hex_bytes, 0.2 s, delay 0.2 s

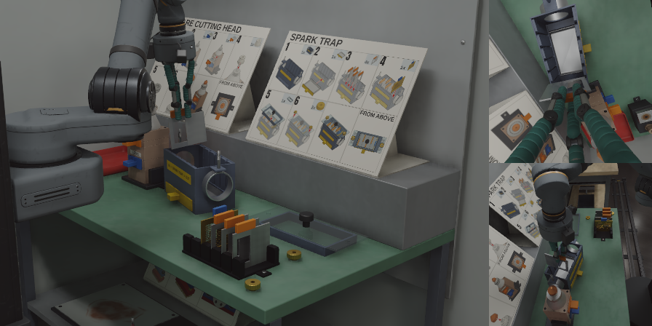R -153 413 1812, 8 100 5, -53 9 -84, 14. Camera 625, 0 29 96, 100 -1 0

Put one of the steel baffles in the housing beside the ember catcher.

7EA816839800800800FF9
